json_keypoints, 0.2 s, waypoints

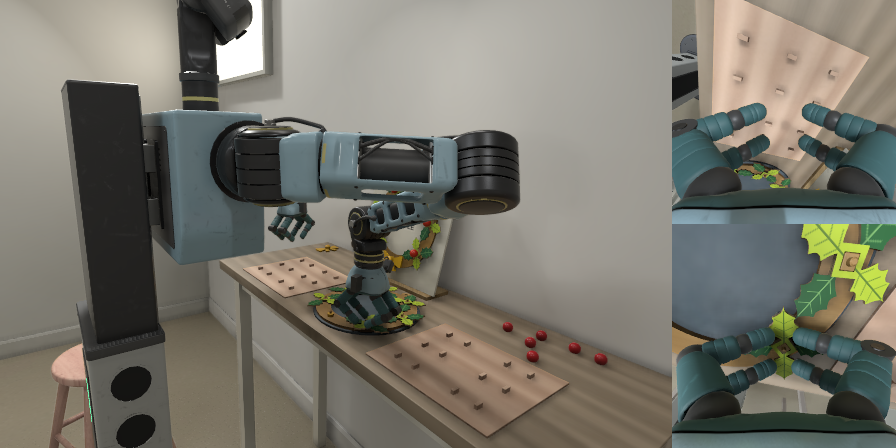R 327 -136 4, -1 0 -100, 32 -95 0, 15, tips 19 -16 108, 19 16 108, -19 15 108, -19 -15 109. L 378 271 85, 1 0 -100, 94 33 0, 30, tips 19 23 109, 19 -23 109, -19 -22 109, -19 23 109. Base. Camera -178 -749 397, 56 80 -22, 82 -57 1
{"right": {"points": [327.8, -135.9, 124.0, 320.9, -119.8, 4.0, 332.2, -152.8, 4.0], "thumb": [18.6, -15.5, 108.5], "index": [18.6, 15.5, 108.1], "middle": [-18.6, 15.4, 108.4], "ring": [-18.6, -15.3, 108.6]}, "left": {"points": [377.2, 271.1, 205.0, 401.4, 279.3, 85.1, 354.2, 262.7, 84.9], "thumb": [18.6, 23.1, 109.4], "index": [18.6, -23.1, 109.2], "middle": [-18.6, -22.3, 108.6], "ring": [-18.6, 22.8, 109.1]}, "base": [0.0, 0.0, 0.000]}

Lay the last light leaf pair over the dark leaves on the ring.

{"right": {"points": [327.7, -135.5, 123.7, 323.3, -126.5, 3.7, 329.7, -145.4, 3.7], "thumb": [18.6, -14.2, 107.6], "index": [18.6, 13.1, 106.7], "middle": [-18.6, 12.0, 106.4], "ring": [-18.6, -12.6, 106.7]}, "left": {"points": [377.4, 271.1, 204.9, 401.7, 279.3, 85.1, 354.2, 262.6, 84.8], "thumb": [18.6, 22.6, 109.1], "index": [18.6, -23.3, 109.4], "middle": [-18.6, -22.0, 108.6], "ring": [-18.6, 22.7, 109.0]}, "base": [0.0, 0.1, 0.000]}
